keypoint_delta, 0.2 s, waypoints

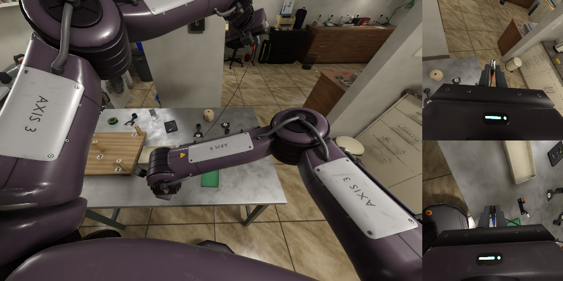R -168 543 251, -23 88 41, 23 -36 90, 12. L 164 157 634, 51 58 64, 86 -35 -38, 12. Base. Head 12 49. Camera 685, 0 75 66, 100 0 0

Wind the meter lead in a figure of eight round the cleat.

R500501500503496511497505488 L501499501489504505510495496
